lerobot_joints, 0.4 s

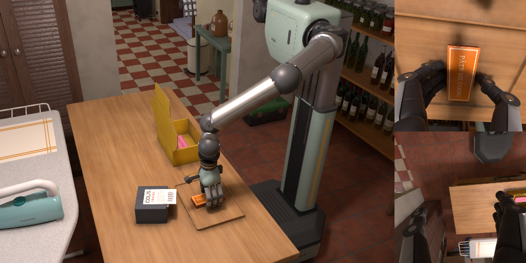R joints 4 140 -6 102 -76 49 14, 381 -520 471, 0 0 -100, 0 100 0, 126, tips 0 -75 145, 23 74 147, 0 74 147, -23 74 147. L joints 88 32 -129 59 -54 19 -146, 625 365 26, -1 -1 -100, 3 -100 1, 63, tips 0 41 145, 23 -40 146, 0 -39 147, -23 -39 147. Torso joints 815. Base. Camera 1057 1325 998, -31 -78 -54, -93 37 0
{"right_j1.pos": 4.4, "right_j2.pos": 140.3, "right_j3.pos": -5.7, "right_j4.pos": 102.5, "right_j5.pos": -76.5, "right_j6.pos": 48.8, "right_j7.pos": 13.9, "right_grip.pos": 100, "right_thumb_x.pos": 0.0, "right_thumb_y.pos": -75.3, "right_thumb_z.pos": 145.1, "right_index_x.pos": 23.0, "right_index_y.pos": 73.6, "right_index_z.pos": 146.7, "right_middle_x.pos": 0.0, "right_middle_y.pos": 73.6, "right_middle_z.pos": 146.7, "right_ring_x.pos": -23.0, "right_ring_y.pos": 73.6, "right_ring_z.pos": 146.7, "left_j1.pos": 88.4, "left_j2.pos": 32.4, "left_j3.pos": -128.8, "left_j4.pos": 58.5, "left_j5.pos": -54.2, "left_j6.pos": 18.9, "left_j7.pos": -145.5, "left_grip.pos": 50, "left_thumb_x.pos": 0.0, "left_thumb_y.pos": 41.4, "left_thumb_z.pos": 144.9, "left_index_x.pos": 23.0, "left_index_y.pos": -39.6, "left_index_z.pos": 146.4, "left_middle_x.pos": 0.0, "left_middle_y.pos": -39.5, "left_middle_z.pos": 146.5, "left_ring_x.pos": -23.0, "left_ring_y.pos": -39.4, "left_ring_z.pos": 146.5, "t1.pos": 814.6, "forward.pos": 0.0, "left.pos": 0.0, "turn_left.pos": 0.0}

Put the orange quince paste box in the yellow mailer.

{"right_j1.pos": 4.3, "right_j2.pos": 140.3, "right_j3.pos": -5.7, "right_j4.pos": 102.4, "right_j5.pos": -76.5, "right_j6.pos": 48.8, "right_j7.pos": 13.9, "right_grip.pos": 100, "right_thumb_x.pos": 0.0, "right_thumb_y.pos": -75.3, "right_thumb_z.pos": 145.1, "right_index_x.pos": 23.0, "right_index_y.pos": 73.6, "right_index_z.pos": 146.8, "right_middle_x.pos": 0.0, "right_middle_y.pos": 73.6, "right_middle_z.pos": 146.8, "right_ring_x.pos": -23.0, "right_ring_y.pos": 73.6, "right_ring_z.pos": 146.8, "left_j1.pos": 88.0, "left_j2.pos": 32.1, "left_j3.pos": -128.8, "left_j4.pos": 58.1, "left_j5.pos": -53.9, "left_j6.pos": 18.9, "left_j7.pos": -145.5, "left_grip.pos": 40, "left_thumb_x.pos": 0.0, "left_thumb_y.pos": 37.3, "left_thumb_z.pos": 144.9, "left_index_x.pos": 23.0, "left_index_y.pos": -36.5, "left_index_z.pos": 146.5, "left_middle_x.pos": 0.0, "left_middle_y.pos": -36.4, "left_middle_z.pos": 146.6, "left_ring_x.pos": -23.0, "left_ring_y.pos": -36.4, "left_ring_z.pos": 146.6, "t1.pos": 814.6, "forward.pos": 0.0, "left.pos": -0.1, "turn_left.pos": 0.0}
